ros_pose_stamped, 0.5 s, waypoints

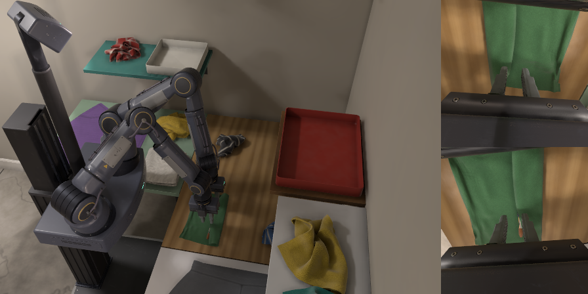R 442 20 796, 8 -1 -100, 99 -6 8, 25. L 447 129 796, 8 0 -100, -99 6 -8, 24. Base. Camera 681 -927 2154, -13 70 -70, 99 16 -2
right_pose: {position: {x: 0.4418, y: 0.0204, z: 0.7961}, orientation: {x: 0.726, y: 0.686, z: 0.027, w: 0.032}}
right_gripper: {position: 0.0247}
left_pose: {position: {x: 0.4470, y: 0.1291, z: 0.7963}, orientation: {x: -0.685, y: 0.727, z: -0.030, w: 0.030}}
left_gripper: {position: 0.0245}
base: {forward: 0.0000, left: 0.0000, turn_left: 0.000}

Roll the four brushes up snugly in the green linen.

right_pose: {position: {x: 0.4258, y: 0.0207, z: 0.7802}, orientation: {x: 0.726, y: 0.686, z: 0.032, w: 0.037}}
right_gripper: {position: 0.0122}
left_pose: {position: {x: 0.4309, y: 0.1296, z: 0.7801}, orientation: {x: -0.686, y: 0.726, z: -0.037, w: 0.035}}
left_gripper: {position: 0.0118}
base: {forward: -0.0001, left: 0.0000, turn_left: 0.000}
